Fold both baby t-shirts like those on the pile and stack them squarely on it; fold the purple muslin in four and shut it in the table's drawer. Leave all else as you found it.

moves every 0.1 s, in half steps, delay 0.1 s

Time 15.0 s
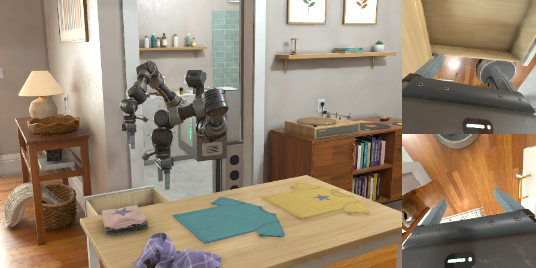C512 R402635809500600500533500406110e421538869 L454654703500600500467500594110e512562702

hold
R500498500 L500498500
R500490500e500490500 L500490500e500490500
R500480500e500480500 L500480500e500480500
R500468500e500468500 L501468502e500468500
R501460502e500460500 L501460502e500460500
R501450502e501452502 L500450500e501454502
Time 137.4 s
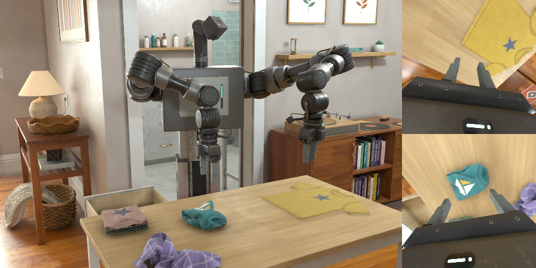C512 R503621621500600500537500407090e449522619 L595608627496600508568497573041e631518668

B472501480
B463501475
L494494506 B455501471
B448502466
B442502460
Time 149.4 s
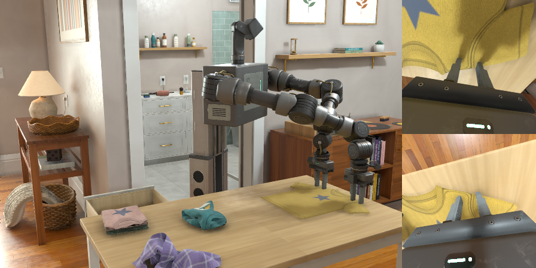C512 R656663663500600500546500411032e600567674 L632663710500600500454501589034e654560755

L500506500502500499500
hold
R500506500500500500503
R500506500500500500497 L500506500500500500493
R498506501 L501506497
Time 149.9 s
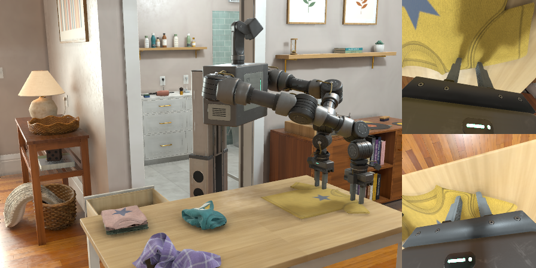C512 R656663663500600500546500411034e600567673 L632663710501600500454500589034e654560755

R498506504500500500490 L501506495501500502490
R496506505 L503506493
R498506504500500500495 L503506493500500500494
R497506507 L503506493
R499506505500500500495 L503506493500500500495
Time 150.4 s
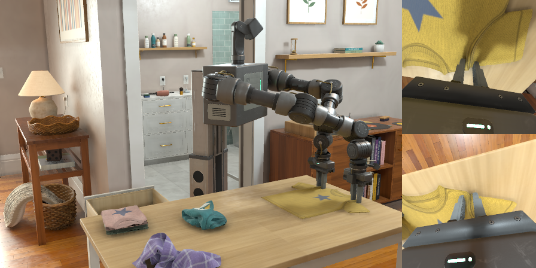C512 R656663664500600500546500411019e600566672 L633663708501600500454500589019e654560755

R497506507 L505506492
R498508504500500500495 L504504495500500500496
R497508507 L505506492
R497506507500500500497 L504506495500500500497
R497506507 L503506493
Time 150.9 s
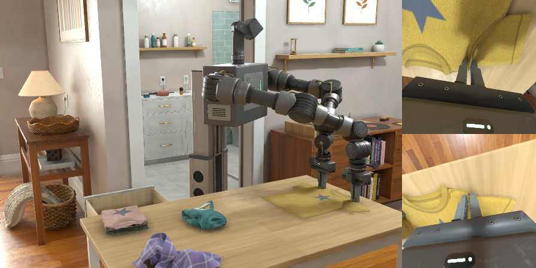C512 R655663666500600500546500411004e599565671 L633663707501600499454501589005e653560754

R498508504 L504506495
hold
hold
R498506501
hold
hold
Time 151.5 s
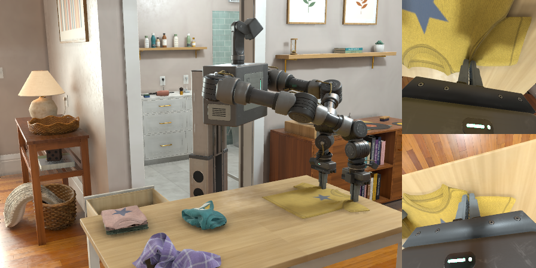C512 R655663666500600500546500411004e599565670 L634663706500600500454501589004e653560754

R500508500
L502504499
hold
L502506499
R498506501
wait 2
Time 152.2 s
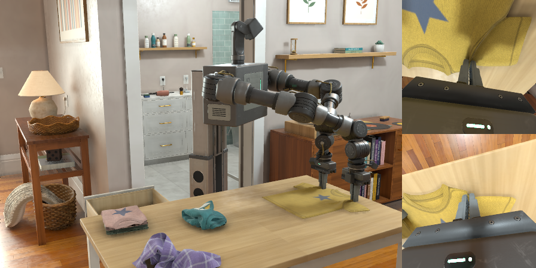C512 R654663666500600500546500411004e599565670 L634663706500600500454501589004e653560754

R500508500
hold
R500506500
hold
R500508500
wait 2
R500506500
hold
R500508500
hold
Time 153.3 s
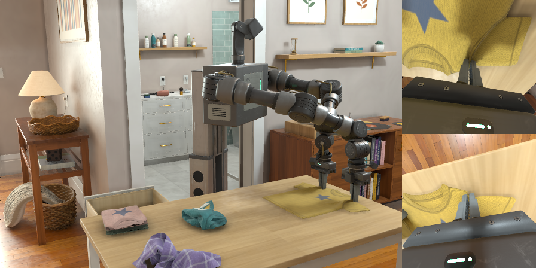C512 R654663666500600500546500411004e599565670 L634663706500600500454501589004e653560754

hold
R500506500
hold
R500508500
hold
hold
R500506500
hold
R500508500
hold
hold
hold
R500506500
hold
hold
R500508500
hold
hold
R500506500
hold
R500508500
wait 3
R500506500
hold
R500508500
hold
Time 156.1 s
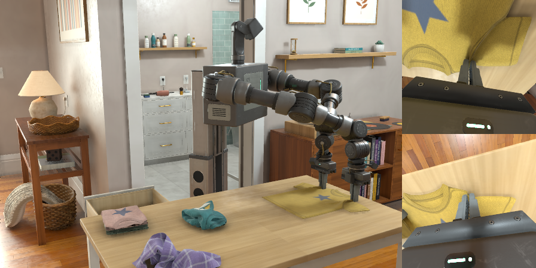C512 R654663666500600500546500411004e599565670 L634663706500600500454501589004e653560754

hold
R500506500
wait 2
R500500500 L502500499502500499500
R499490498 L499490498
R498474497501500497500 L496474498502500496500
R495456496501500495500 L495456499502500496500
R491440496503502493500 L492444498503502493500
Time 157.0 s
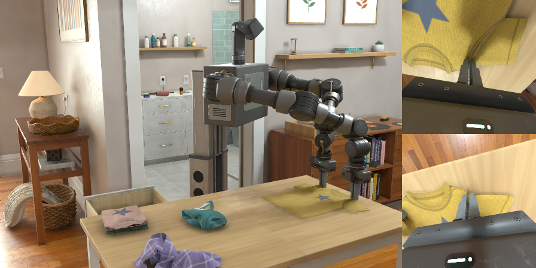C512 R654660666501600500546500411004e598563667 L634660706502600501454500589004e653558753

R488434496505504492500 L492436498505504492500
R483434494504508491500 L493436500504508491500
R479436492504514491500 L496436498504514491500
R472436489504518491500 L499438498504518488500
R468436489506520490500 L497436499504520488500e481440483
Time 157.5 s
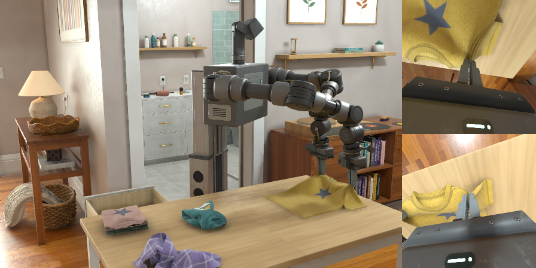C512 R650644664509600503539499408004e591551651 L632644705509600503461501592004e651547750

R462438488504518488500 L495438499503518489500e476428484
R461438489504518488500 L497438499504518491500e472424484
R462438488503518489500 L499438498506518490500e471428487
R466442490504520491500 L499440498506520490500
R472442491504520491500 L502442499503520489500
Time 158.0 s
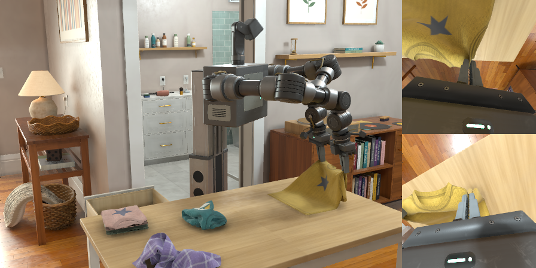C512 R641629661519598504524499403004e578542635 L631629705519598504476500597004e646530747

R475444494504518491500 L503442501503520489500
R481444495502518487500 L504444500502518487500e473442498
R484446496501520486500 L506446499501520486500e463432496
R487446498500520484500 L510446501500520484500e466434502
R487446501500520484500 L515446502499520482500
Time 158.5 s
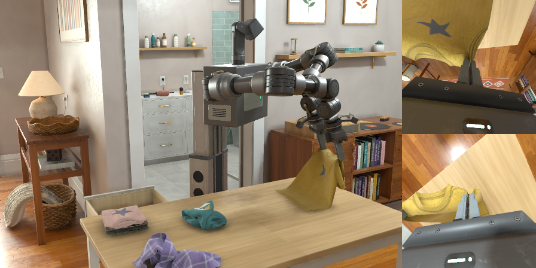C512 R636615660530595501507499400004e567535627 L633615705530595502493501600004e639516746

R489448504498520485500 L518446503500520484500
R492448507498522485500 L523448503500520484500
R491450508498522485500 L527448502500520484500
R491448508499520482500 L528450504497520483500
R491450508499520482500e490464503 L530450503497522483500
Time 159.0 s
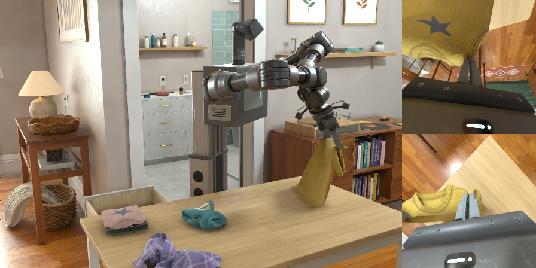C512 R634602661543590494489498401004e561529625 L638602705543590495510501599004e635504749

R492452510500520484500e494452510 L530452503499522482500
R494454510498520485500e499442517 L531454505499520482500
R494456510498520485500e504448523 L531456505497520483500
R499456510495520484500e505442525 L530456503497518483500
R501456509494518482500e512438535 L532456502493518481500
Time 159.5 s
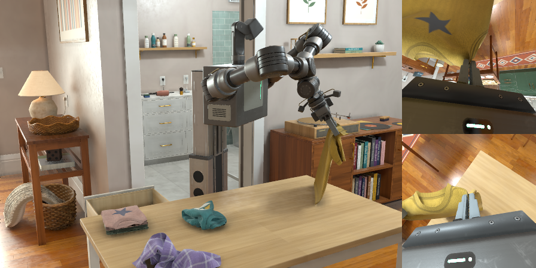C512 R632590663553583484472500404004e560518627 L645590706554583484528500596004e634495755

R503460510491516482500e515432545 L532460502493518481500
R506460510490516480500e520430553 L534460503490516480500
R513460513490516480500e527430565 L536460502490516480500
R515460514490516480500e531432575 L539460503490516480500
R518464515490516480500e534442577 L539464503490516480500
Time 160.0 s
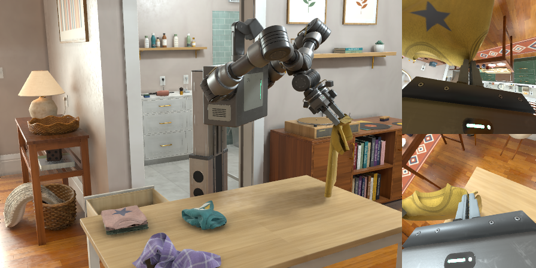C512 R634580665563572471459499409004e564501638 L653580707563571470542501591004e635489761

R518464515490516483500e536448583 L539466503490516480500
R518468515491516485500e535454582 L536468502490514483500
R516472511491514485500e531462579 L533474501492512486500
R512482509495510487500e521472562 L524480502496508489500
R509488507496506493500e512478544 L517488501498506492500
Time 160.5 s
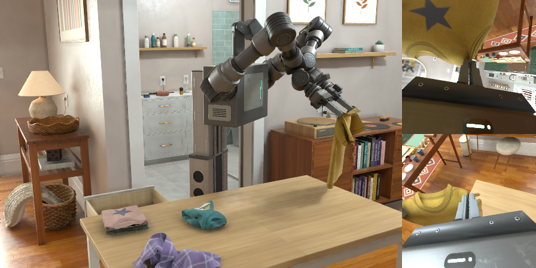C512 R638572669568560458448500415004e572489658 L662572707568559458552500585004e638487769

Re504486523
hold
hold
R500500500
hold
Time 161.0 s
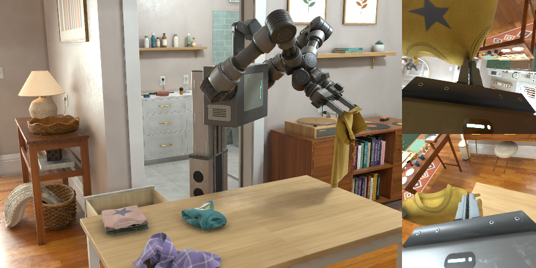C512 R639571669569558456446500416004e573486664 L664571707569557456554499584004e640487770

hold
hold
hold
hold
hold
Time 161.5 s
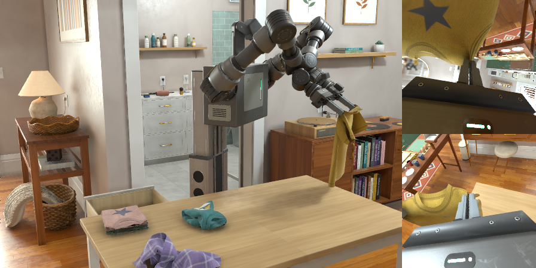C512 R639571669569558456446499416004e573486664 L664571707569557456554500584004e640487770

B496500495
B488500484
B478501470
R488496500501500497500 L488494500 B468501456
B458502444
